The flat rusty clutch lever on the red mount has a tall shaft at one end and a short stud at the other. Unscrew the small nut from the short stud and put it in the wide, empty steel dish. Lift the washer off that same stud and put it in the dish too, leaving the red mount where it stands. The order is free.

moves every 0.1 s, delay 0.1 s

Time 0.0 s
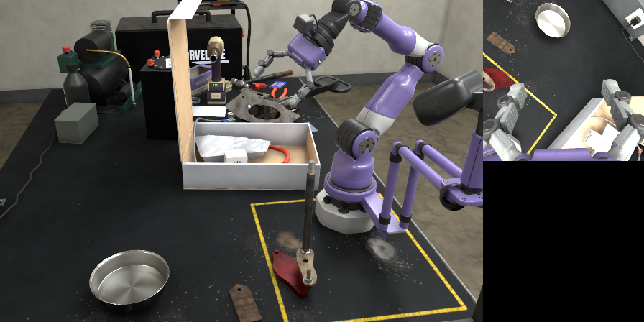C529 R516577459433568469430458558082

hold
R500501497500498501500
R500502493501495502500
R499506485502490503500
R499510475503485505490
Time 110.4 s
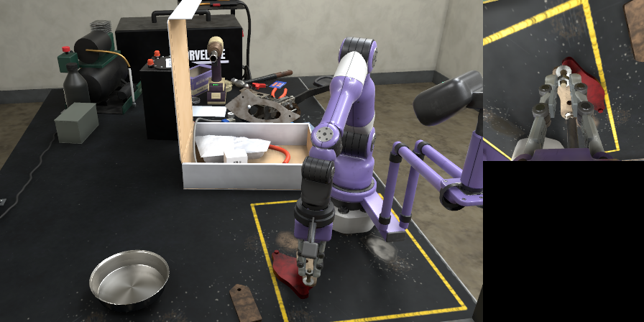C529 R532646413500600500401500515014

R500500500500443500497
R500500500500442500497
R500500500500442500497
R500500500500443500497
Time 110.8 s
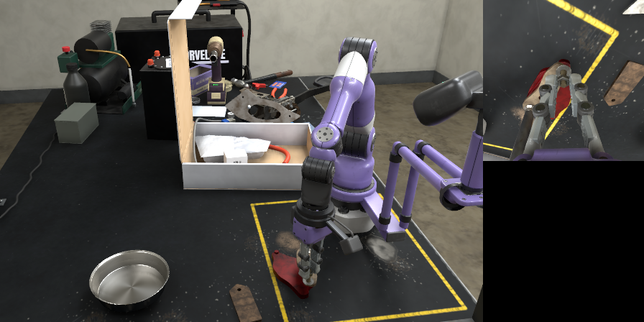C529 R532646413500600500427500432014

R500500500500445500497
R500500500500454500497
R500500500500464500508
R500500500500473500500
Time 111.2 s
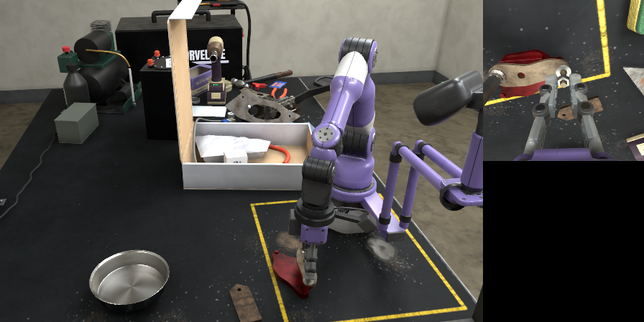C529 R532646413500600500498500400014

R500500500500484500500
R500500500500511500500
R500500500500538500500
R500500500500552500500
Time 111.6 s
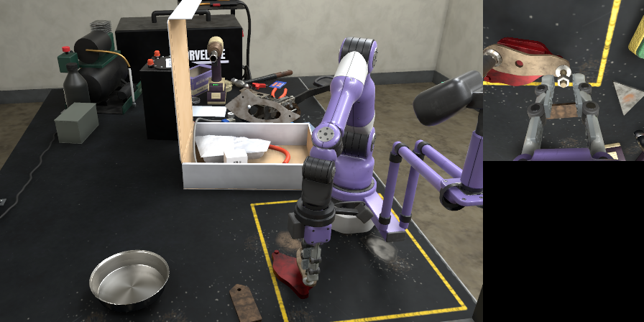C529 R532646413500600500522500402022

R500500500500557500500
R500500500500558500500
R500500500500558500500
R500500500500557500500
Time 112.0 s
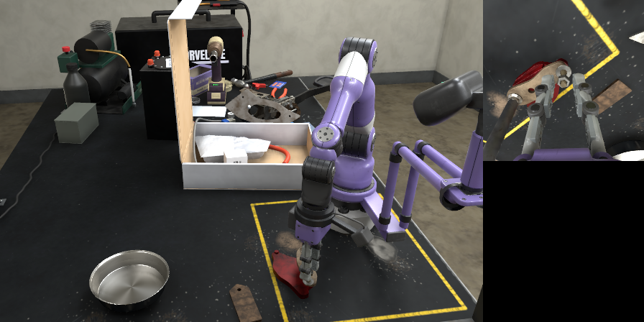C529 R532646413500600500446500416022

R500500500500555500500
R500500500500546500500
R500500500500536500489
R500500500500527500500
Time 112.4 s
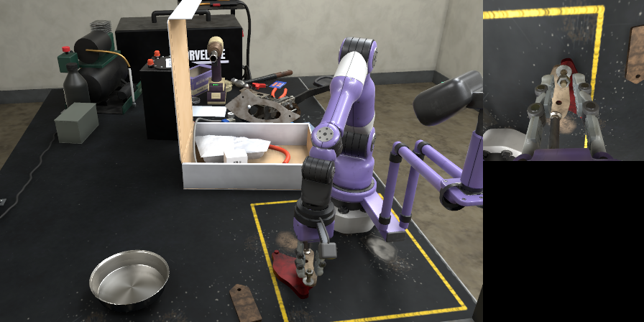C529 R532646413500600500400500492022

R500500500500516500500
R500500500500489500500
R500500500500463500500
R500500500500448500500
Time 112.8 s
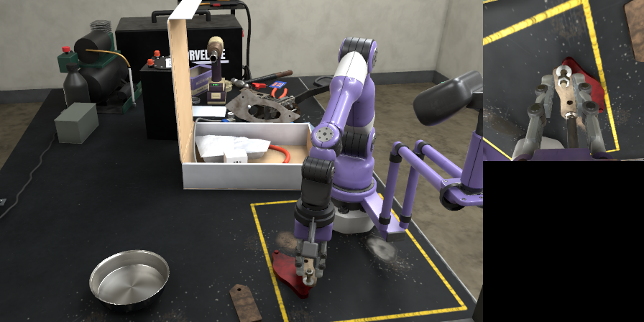C529 R532646413500600500400500509018

R500500500500443500500
R500500500500442500500
R500500500500442500495
R500500500500442500500
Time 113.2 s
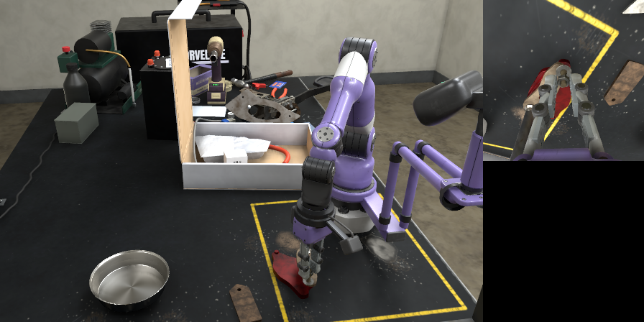C529 R532646413500600500427500432015

R500500500500445500500
R500500500500454500500
R500500500500464500510
R500500500500473500507
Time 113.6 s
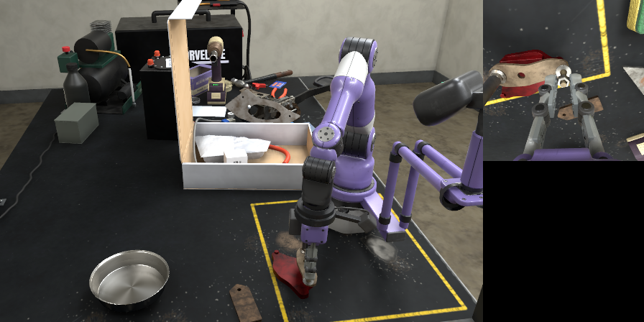C529 R532646413500600500498500400015

R500500500500480500500
R500500500500489500500
hold
hold
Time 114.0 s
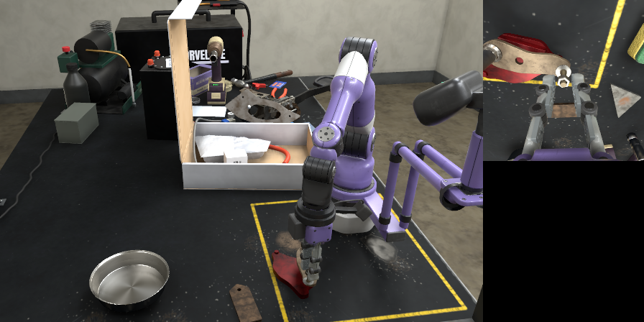C529 R532646413500600500529500404022

hold
hold
R500500500500522500500
R500500500500544500500
R500500500500553500500
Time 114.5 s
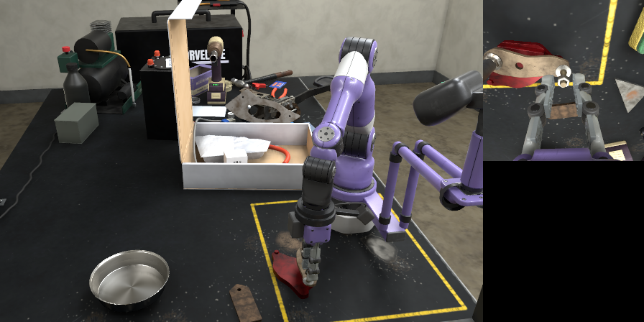C529 R532646413500600500507500400022

R500500500500556500500
R500500500500558500500
R500500500500558500500
R500500500500558500500
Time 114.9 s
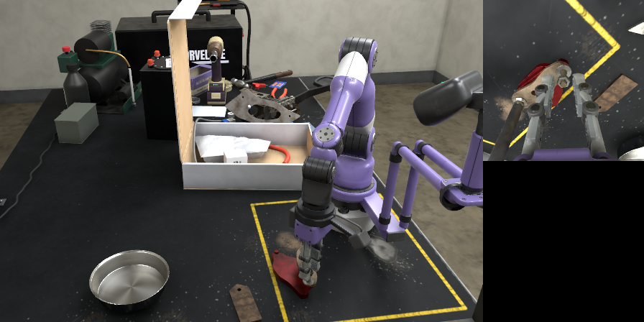C529 R532646413500600500429500430022

R500500500500555500500
R500500500500546500500
R500500500500536500489
R500500500500526500500
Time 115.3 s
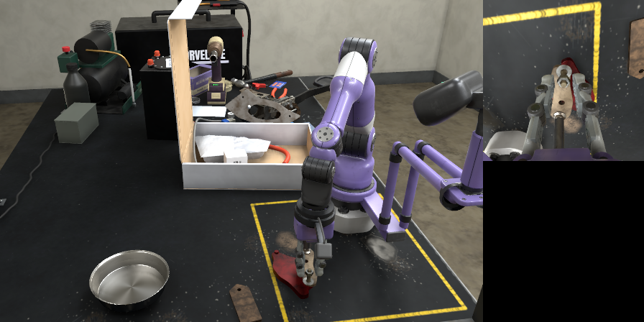C529 R532646413500600500400500499022

R500500500500516500500
R500500500500489500500
R500500500500462500500
R500500500500448500500
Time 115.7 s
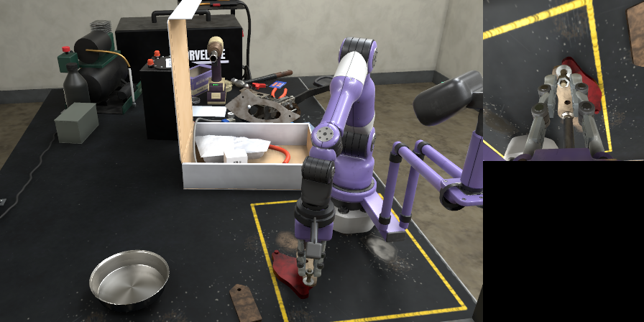C529 R532646413500600500400500500015

R500500500500443500500
R500500500500442500495
R500500500500442500500
R500500500500443500500
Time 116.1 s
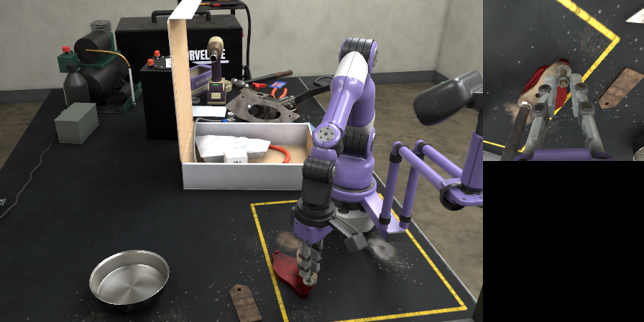C529 R532646413500600500435500424015

R500500500500445500500
R500500500500454500500
R500500500500464499510
R500500500500473499507
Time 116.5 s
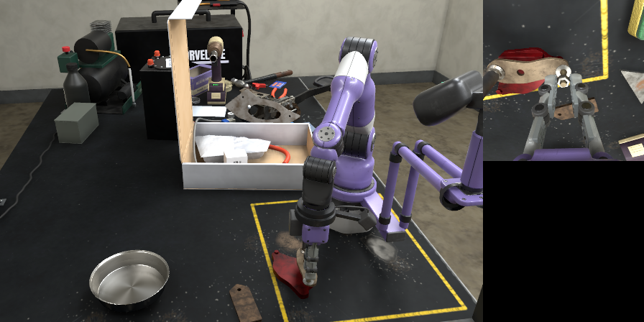C529 R532646413500600500505500400015

R500500500500484500500
R500500500500511500500
R500500500500538500500
R500500500500552500500
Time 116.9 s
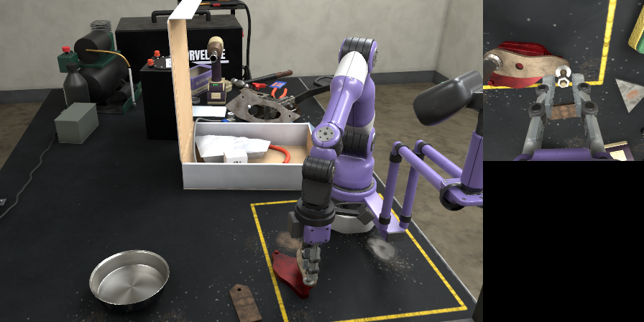C529 R532646413500600500507500400024

R500500500500557500500
R500500500500558500500
R500500500500558500500
R500500500500558500500
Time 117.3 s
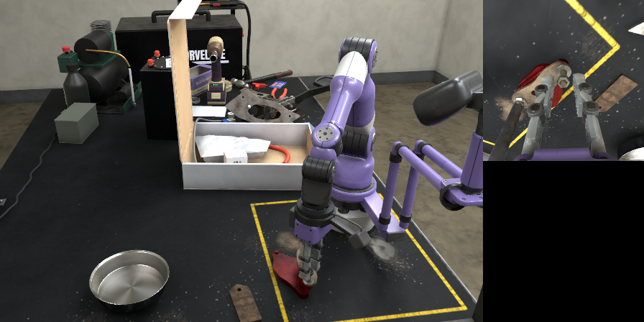C529 R532646413500600500428500430022

R500500500500555500500
R500500500500546500500
R500500500500535500489
R500500500500526500500
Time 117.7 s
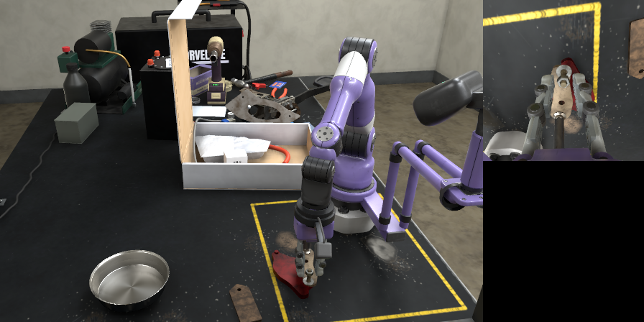C529 R532646413500600500400500499022

R500500500500516500500
R500500500500490500500
R500499500500463500500
R500500500500448500500
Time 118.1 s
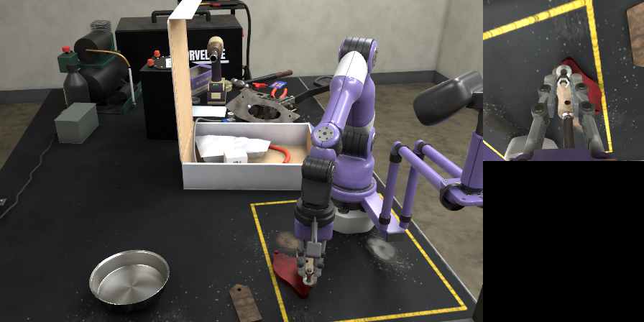C529 R532646413500600500400500501015

R500500500500443500500
R500499500500442500495
R500499500500441500504
R500500500500442500500
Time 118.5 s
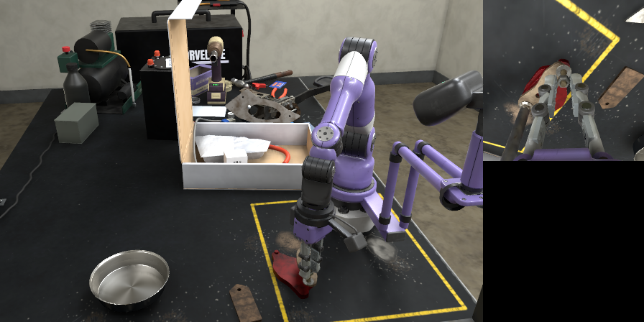C529 R532646413500600500435500424015

R500500500500445500500
R500499500500455500500
R500500500500464500510
R500500500500473500507
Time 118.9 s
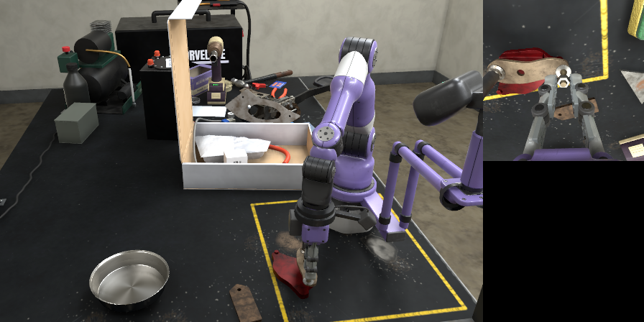C529 R532646413500600500505500400015

R500500500500484500500
R500500500500511500500
R500500500500538500500
R500500500500552500500
